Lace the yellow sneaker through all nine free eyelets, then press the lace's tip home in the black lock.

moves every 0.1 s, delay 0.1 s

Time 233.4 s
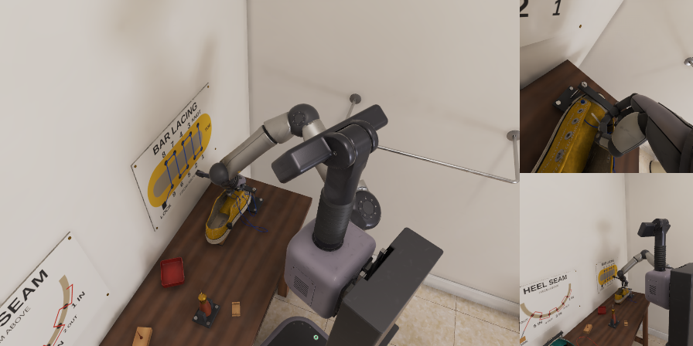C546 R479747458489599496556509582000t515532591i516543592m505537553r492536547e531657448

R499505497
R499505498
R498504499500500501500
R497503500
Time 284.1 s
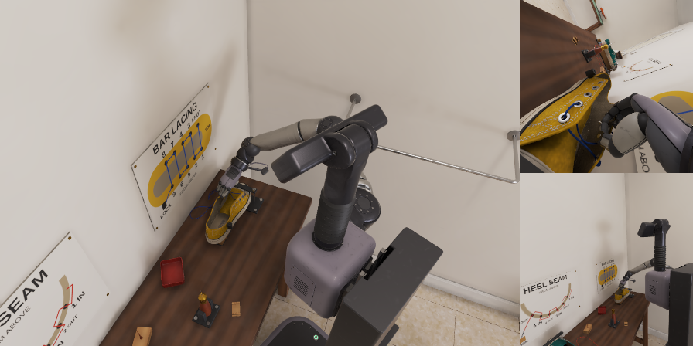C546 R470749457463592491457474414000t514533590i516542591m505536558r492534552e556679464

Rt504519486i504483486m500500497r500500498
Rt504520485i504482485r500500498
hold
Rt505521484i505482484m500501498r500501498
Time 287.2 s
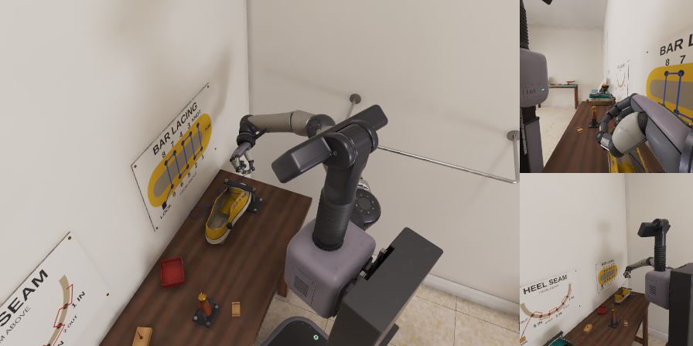C546 R496712454535549421425464444000t514533590i516542591m505538553r491536547e551674462

R536443499490503502500
R533448498492503504500
R528455498495502506500
R520466498497502505500
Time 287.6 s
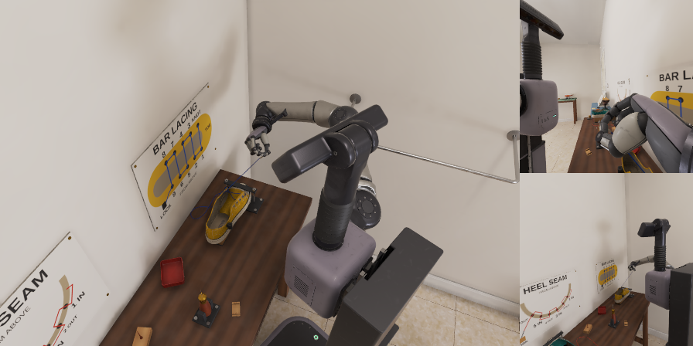C546 R507693453531542415425456451000t514533591i516542591m505538553r491536547e567668461

R513477499498501504500
R507488499
hold
hold
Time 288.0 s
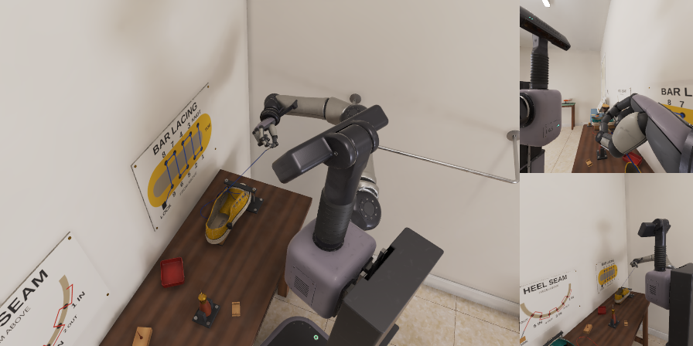C546 R511688453528541414426452453000t514533591i516542591m505538553r491536547e572667460

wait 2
R500507498502502501500t506521482i505482485
R500517498505504502500t505519485i504485488
R501534498510506504500t505517487i503486490
R502548498515507506500t505515489i503488492
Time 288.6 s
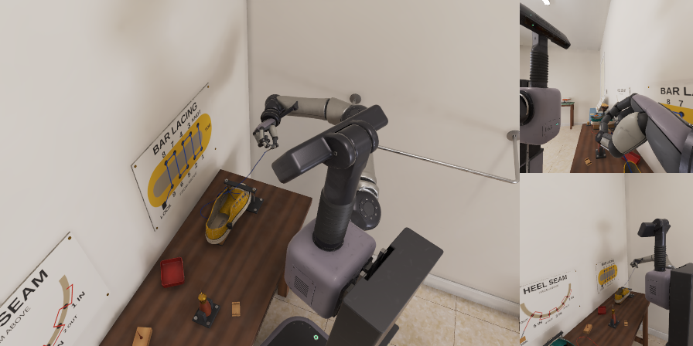C546 R511691453525545414425453453000t514533591i516542591m505538553r491536547e574668461

R503558498519506508500t505514490i503489493
R503562497522505509500t504513490i502490493
R503563497525501510500t504513491
R502563496528497510500i502491494
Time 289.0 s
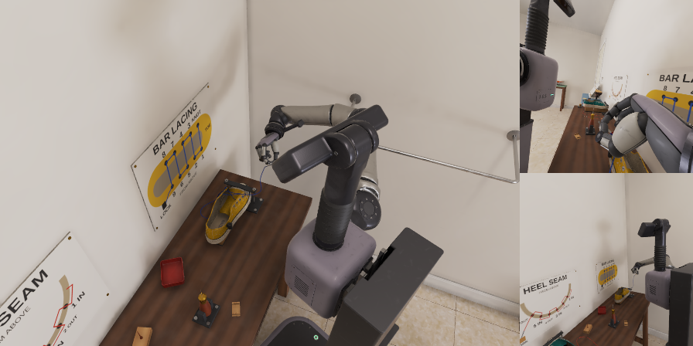C546 R511712453514565425426457448000t514533591i516542591m505538553r491536547e578672461

R502562496530492511500t504512491
R502560495531488512500t504512492
R502557495530484512500
R502553495529481512500i502492495
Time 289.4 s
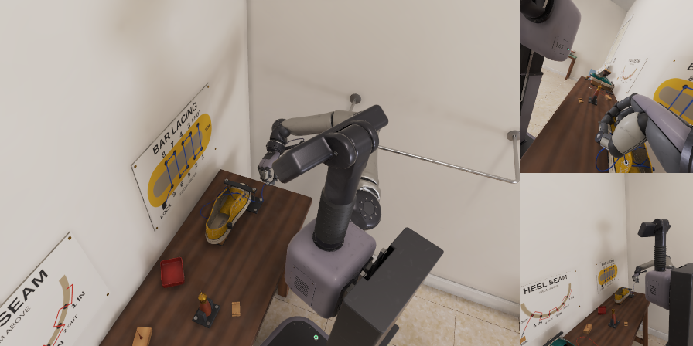C546 R512735453510588454437469428000t514533590i516542591m505538553r491536547e579673461

R501549496528478511500
R501546496526477511500
R502542496522479509500
R504539496517482508500
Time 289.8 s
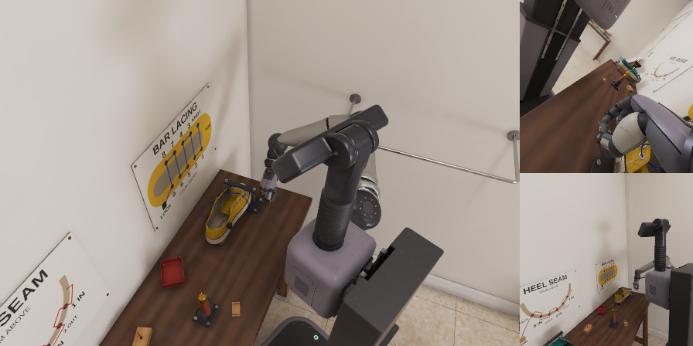C546 R512753453505599487462490408000t514533590i516542591m505538553r491536547e575674462

R505537497511488505500
R507536497
R507533498502498501500
R506529499
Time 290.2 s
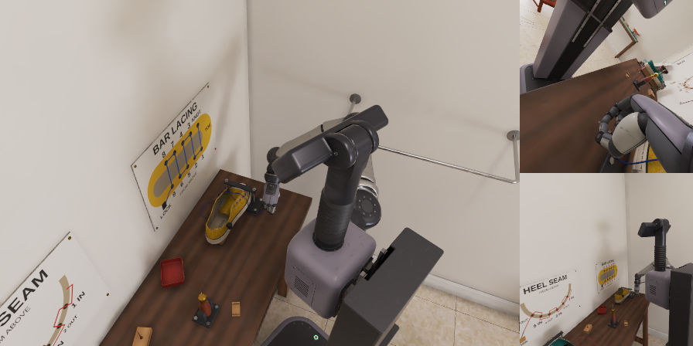C546 R514767452500600500475500403000t514533590i516542591m505538553r491536547e572677463

R504522499
R501515499
R500508499
hold
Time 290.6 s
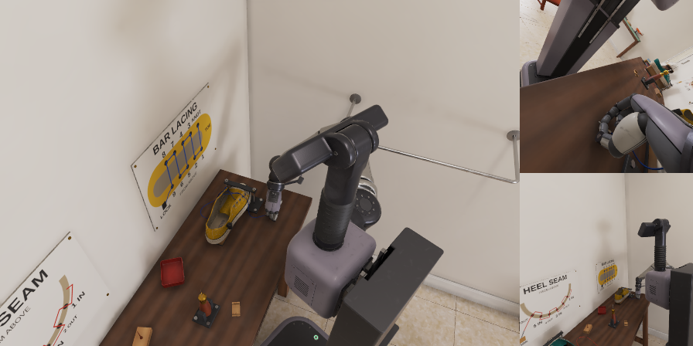C546 R515774452500600500475500403000t514533590i516542591m505538553r491536547e571681464

hold
hold
Rt503506496i501496498
Rt500500501i500499500
Rt500498500i500501500
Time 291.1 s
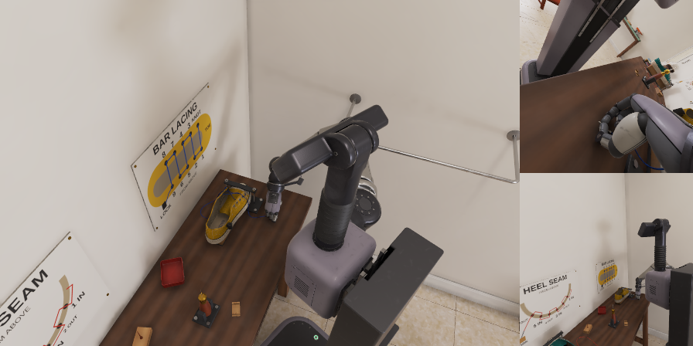C546 R515775452500600500475500403000t514533590i516542591m505538553r491536547e571681464

Rt500497500i499503500
Rt500496500i499504500
Rt500492500i498511500m500500502r500499502
Rt500486501i498517500m500499505r500499504
